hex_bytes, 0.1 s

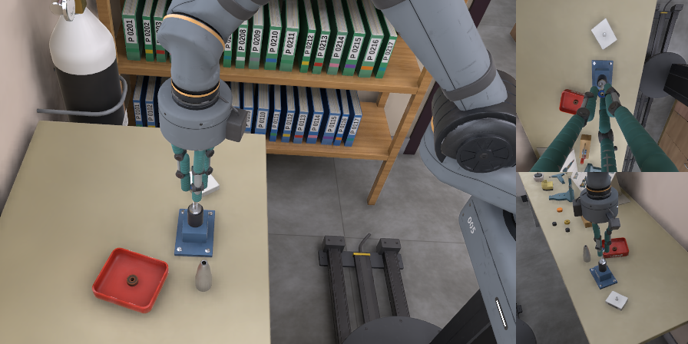R -42 644 514, 0 100 0, 72 0 70, 16. Camera 781, 7 76 65, 100 -10 0

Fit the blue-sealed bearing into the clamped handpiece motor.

7FD7FE811800800800FFF
